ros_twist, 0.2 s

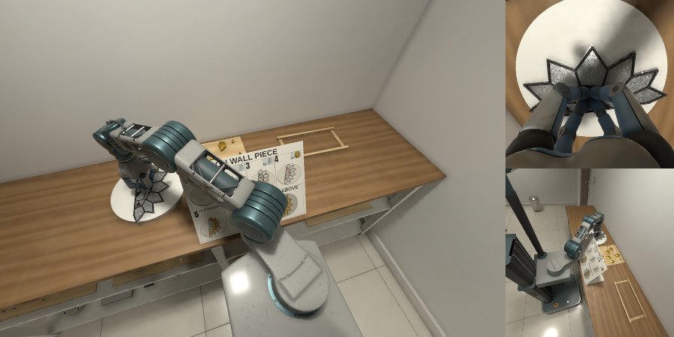R 583 422 55, 0 1 -100, -53 85 0, 7, tips 0 -13 157, 13 0 157, 0 13 157, -13 0 158. Base. Camera 12 141 742, 59 -19 -79, -30 -95 0

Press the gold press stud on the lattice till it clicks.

twist: {linear: {x: 0.000, y: 0.000, z: 0.000}, angular: {x: 0.00, y: 0.00, z: 0.00}}
gripper: {position: 0.000}
thumb: {thumb_x: 0.000, thumb_y: 0.007, thumb_z: -0.007}
index: {index_x: -0.014, index_y: 0.000, index_z: -0.010}
middle: {middle_x: 0.000, middle_y: -0.013, middle_z: -0.010}
ring: {ring_x: 0.018, ring_y: 0.000, ring_z: -0.012}
cmd_vel: {linear: {x: 0.000, y: 0.000}, angular: {z: 0.00}}
